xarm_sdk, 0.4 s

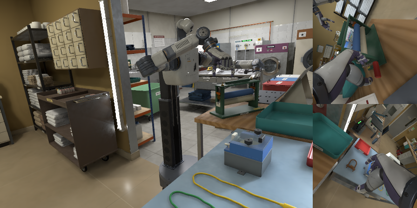R 513 -321 320, 0 0 -100, 100 -3 0, 56, tips 15 -2 124, 16 95 125, 6 44 74, -10 40 66, -22 39 59. L 505 276 124, 33 -19 -93, 24 97 -11, 53, tips 15 -12 125, 24 -80 126, 6 -81 126, -10 -41 66, -21 -39 60. Base. Camera 913 -1247 444, -67 70 -26, 74 67 -8
right.set_servo_cartesian([512.8, -320.9, 319.8, -180.0, -0.1, 88.4])
right.set_gripper_position(494)
right.move_thumb(15.2, -1.6, 124.3)
right.move_index(15.5, 94.7, 125.0)
right.move_middle(6.1, 43.6, 74.3)
right.move_ring(-10.0, 40.0, 65.9)
right.move_little(-21.7, 39.1, 59.4)
left.set_servo_cartesian([505.3, 276.0, 124.5, -173.3, 21.1, 168.7])
left.set_gripper_position(470)
left.move_thumb(15.5, -12.4, 124.6)
left.move_index(23.8, -80.4, 125.5)
left.move_middle(6.5, -80.5, 125.6)
left.move_ring(-9.8, -40.5, 65.6)
left.move_little(-21.4, -38.8, 59.5)
base.move(0.0, 0.0, 0.0)

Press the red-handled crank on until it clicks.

right.set_servo_cartesian([500.6, -271.8, 312.4, -180.1, 0.0, 84.3])
right.set_gripper_position(257)
right.move_thumb(15.2, 17.1, 124.5)
right.move_index(15.5, 74.5, 125.4)
right.move_middle(6.1, 43.4, 74.7)
right.move_ring(-10.4, 39.8, 66.2)
right.move_little(-21.1, 38.8, 59.5)
left.set_servo_cartesian([504.8, 278.2, 124.9, -160.9, 11.2, 211.3])
left.set_gripper_position(355)
left.move_thumb(15.5, -17.9, 124.6)
left.move_index(23.8, -73.5, 125.6)
left.move_middle(6.5, -72.8, 125.6)
left.move_ring(-9.8, -40.5, 65.7)
left.move_little(-20.9, -38.8, 59.3)
base.move(0.0, 0.1, 0.0)
